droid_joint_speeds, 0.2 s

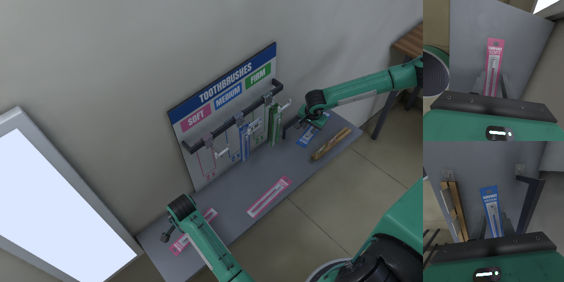R joints 68 41 -94 89 -118 73 -46, 626 -256 65, 13 -12 -98, 97 21 10, 35. L joints 21 21 -1 89 18 -103 -87, 606 407 70, 11 6 -99, 99 5 12, 35. Torso joints 753. Base. Camera 96 508 1217, 53 -29 -80, -61 -78 -13

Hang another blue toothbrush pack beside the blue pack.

[0.00, 0.00, 0.00, 0.00, 0.00, 0.00, 0.00, 0.69, 0.06, 0.03, 0.11, -0.20, 0.06, 0.03, 0.05, 0.68, 0.000, 0.000, 0.000, 0.00]
